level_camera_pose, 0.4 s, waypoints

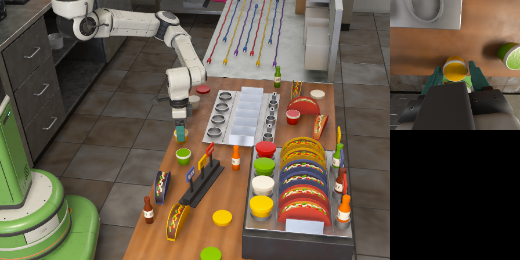R -96 1060 1513, 0 100 0, 2 0 -100, 61. Base. Camera 1917, -2 57 82, 100 4 0
R476765628500600500502500400061 B500500500

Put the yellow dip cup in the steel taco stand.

R476765628500600500502500400054
